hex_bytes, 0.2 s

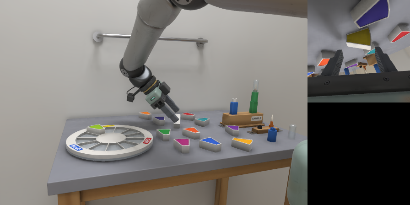R 79 177 727, 68 72 11, 13 -26 96, 63. Camera 1009, 0 19 98, 100 -2 0

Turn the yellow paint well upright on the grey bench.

83C80F82C8068128016DE
